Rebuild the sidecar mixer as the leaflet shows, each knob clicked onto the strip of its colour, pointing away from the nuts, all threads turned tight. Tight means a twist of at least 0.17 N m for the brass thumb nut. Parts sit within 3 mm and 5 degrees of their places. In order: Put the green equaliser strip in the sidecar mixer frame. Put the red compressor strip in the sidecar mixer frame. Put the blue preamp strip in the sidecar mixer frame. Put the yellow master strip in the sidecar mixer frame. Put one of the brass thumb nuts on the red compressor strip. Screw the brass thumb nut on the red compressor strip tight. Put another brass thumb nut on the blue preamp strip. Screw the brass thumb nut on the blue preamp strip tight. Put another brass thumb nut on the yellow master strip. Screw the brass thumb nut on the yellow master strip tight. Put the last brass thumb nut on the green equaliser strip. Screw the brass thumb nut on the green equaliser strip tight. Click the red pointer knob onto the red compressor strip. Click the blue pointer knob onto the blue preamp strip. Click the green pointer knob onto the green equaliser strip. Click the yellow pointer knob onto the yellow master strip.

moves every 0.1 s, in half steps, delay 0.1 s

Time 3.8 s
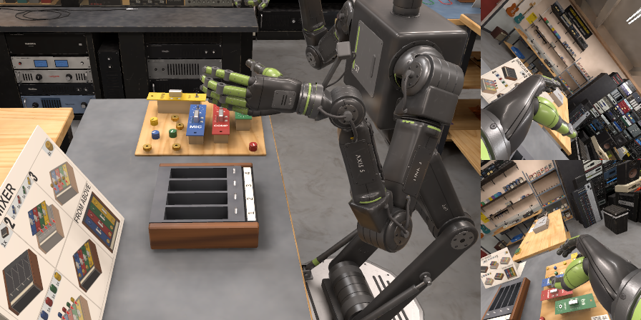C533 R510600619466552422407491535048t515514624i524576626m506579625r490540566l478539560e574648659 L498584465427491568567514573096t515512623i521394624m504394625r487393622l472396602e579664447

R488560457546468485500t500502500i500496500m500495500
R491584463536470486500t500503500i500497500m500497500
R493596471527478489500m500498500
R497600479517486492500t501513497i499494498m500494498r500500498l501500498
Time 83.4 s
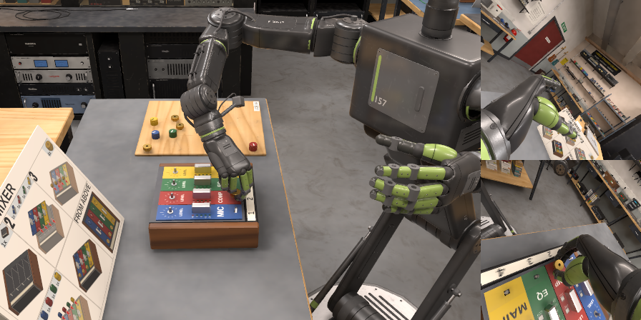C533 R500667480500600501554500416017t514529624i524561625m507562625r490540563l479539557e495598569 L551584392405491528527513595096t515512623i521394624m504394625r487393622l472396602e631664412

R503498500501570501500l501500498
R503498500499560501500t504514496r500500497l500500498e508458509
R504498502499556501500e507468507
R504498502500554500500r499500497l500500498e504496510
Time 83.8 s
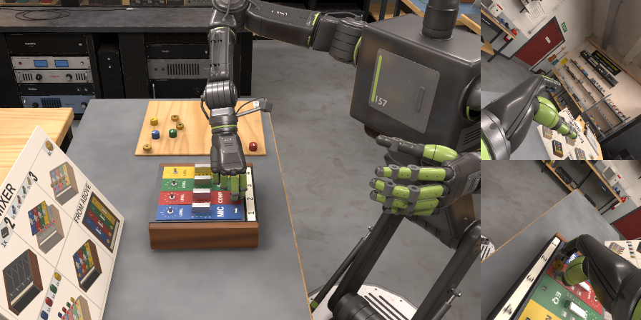C533 R500667479500600501508501400017t515529624i523561625m506561625r491540559l479540554e497589573 L550584391405491528527513595096t515512623i521394624m504394625r487393622l472396602e630664411

R504500502500554500500e501522513
R504500502500558500500
R504498502500560500500r500501499l500501499
R504500502501568501500
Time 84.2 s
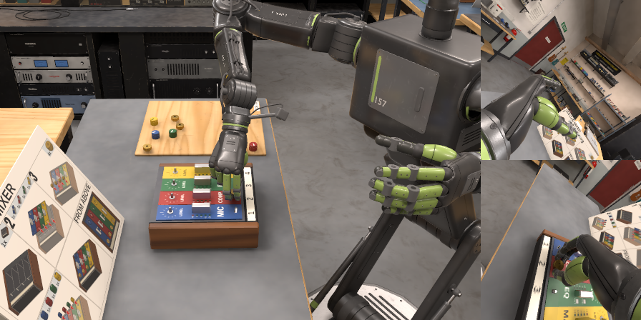C533 R500667479500600500471500404017t515530624i523561625m506561626r490540558l479540553e497593575 L550584392405491528527513595096t515512623i521394624m504394625r487393622l472396602e630664411

R504500502501582501500
R503498500501594501500r500501499l500501499
R503498500503600500500e482514408
R503498500503604500500
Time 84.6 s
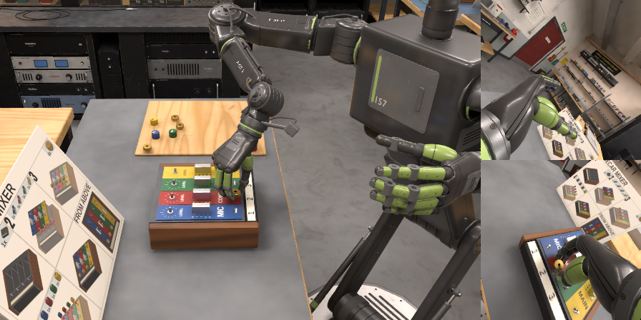C533 R500667479501600500420500440017t516530624i524562625m506561626r490541557l478541552e495598567 L551584392404491528527513595096t515512623i521394624m504394625r487393622l472396602e630664411

R503498500501608501500m500492496r500502499e493512388
R503498500503608503500e501510388
R503498500504606502500e508488396
R503498500503596500500t501508498i499497499m500495498e515460409
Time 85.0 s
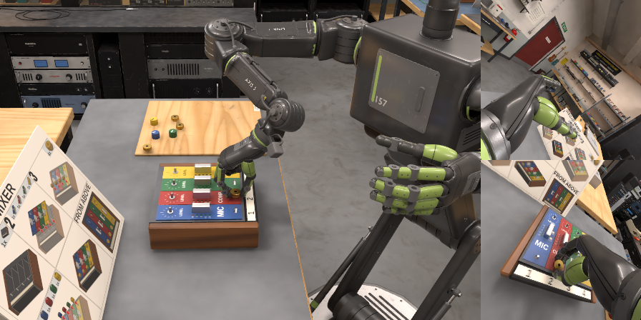C533 R500667479500600499401500516017t516530624i524562625m506561625r490543556l478542551e493600545 L551584391404491528527513595096t515512623i521394624m504394625r487393622l472396602e630664412

R503496500503572500500t500501500i500499500m500499500r500499500e516456431
R501496501503546500500t500498500i500502500m500502500
Rt501496500i500504500m500503500
Rt501494500i500507500m500508500r500499502l500499501
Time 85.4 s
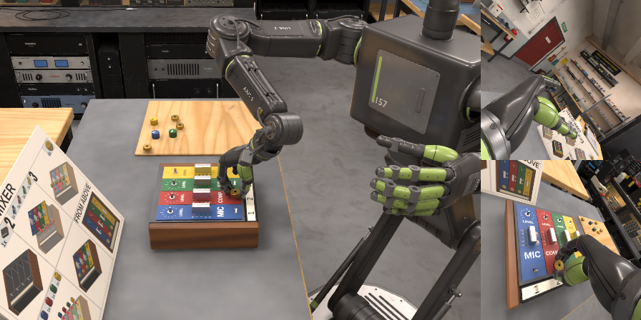C533 R500667479500600500420500560022t515527624i524564625m506564626r490542556l478542551e496594531 L551584391405491528527513595096t515512623i521394624m504394625r487393622l472396602e630664411

R503498503500500500500i500506500m500508500r500499504
Rt500498500m500505500r500499507l501498505
Ri500502500m500501500l501499504
R501498501500494500500t499500500r500500504
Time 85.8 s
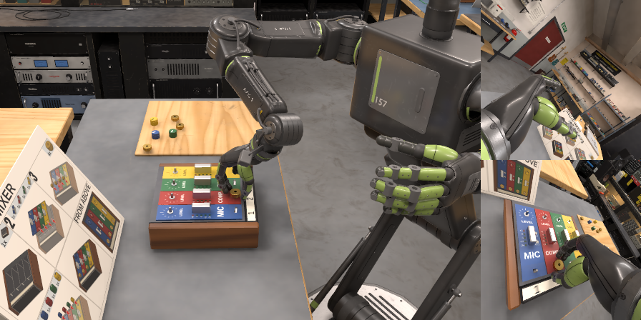C533 R501667479500600500420500560032t516523624i524569625m506571626r491540561l479540554e496594531 L551584391405491528527513595096t515512623i521394624m504394625r487393622l472396602e630664411

R501498501500478500500l500500502e498490510
R500498503499456499500r500500502
R500498503499428499500r499500502l500500502e494480544
R501498504500408500500l500500502
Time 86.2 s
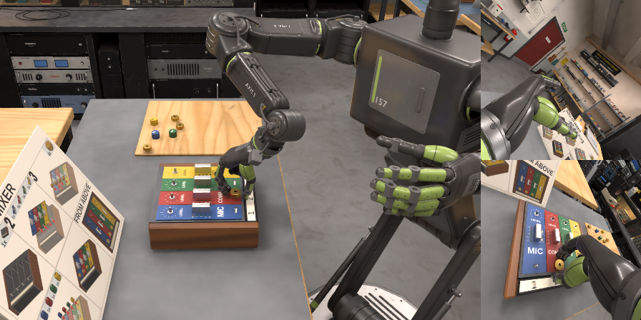C533 R501667479500600500408500538033t515523624i524570625m506571626r491541564l479539557e495592533 L551585391405491528527513595096t515512623i521394624m504394625r487393622l472396602e630664411

R501498504500400500500r500500501e495478578
R503500503499400499500l500500501
R503498503499400499500e502488598
R501498501497400500500l501500501
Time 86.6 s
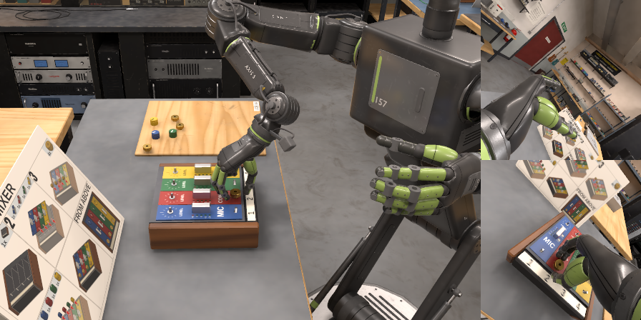C533 R501667479500600501410501456033t515523624i524570625m506571626r490541566l478539559e494587555 L551584391405491528527513595096t515512623i521394624m504394625r487393622l472396602e630664411

R501498501496400498500e514490590
R501498501497406497500
R501496501499420499500
R501498501499430499500e512460508
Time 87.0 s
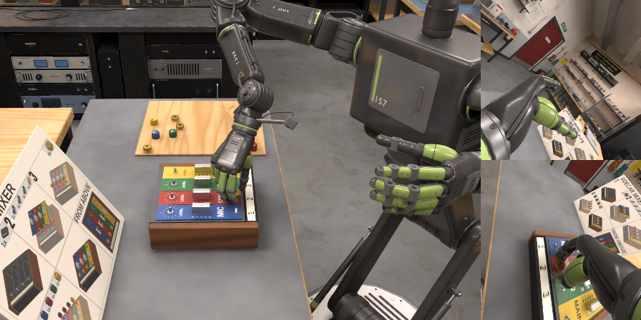C533 R501667480500600501454501411033t515523624i524570625m506571626r490541566l479539560e496585567 L551584392405491528527514595096t515512623i521394624m504394625r487393622l472396602e631664412

R500498500499438499500
R499496499497452500500
R499496499497462500500e504478483
R499498501499466501500
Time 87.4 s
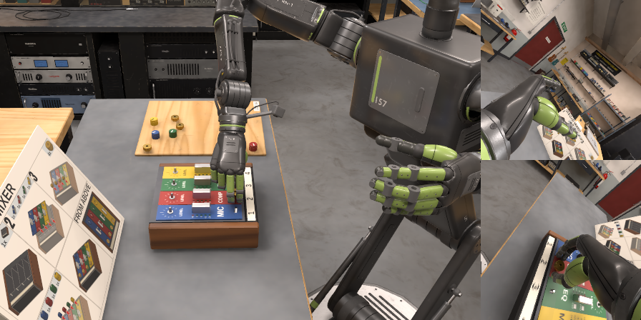C533 R501667479500600501494501400033t515523624i524570625m506571626r490541566l479539560e499575566 L551584391405491528527513595096t515512623i521394624m504394625r487393622l472396602e630664411

R501498501499464501500e489554526
R503498503500464500500
R501498504500454500500e489580526
R501498501500436500500e487596509
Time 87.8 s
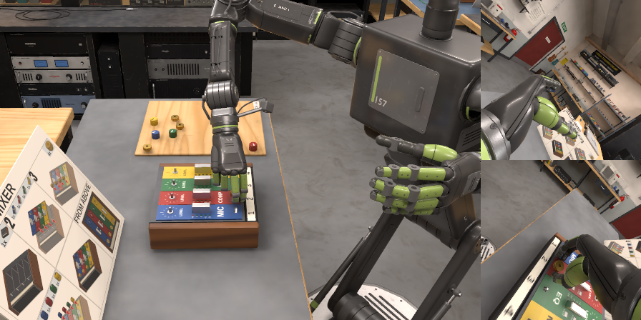C533 R500667479500600501527501404033t515523624i524570625m506571626r490541566l479539560e497588571 L551584392405491528527513595096t515512623i521394624m504394625r487393622l472396602e630664411

R500498503499422499500t500505500i500496500m500494500
R501498501497410500500
R501498501499402501500t500505500i500496500m500494499
R501498501499400501500t500504500i500496500m500494499
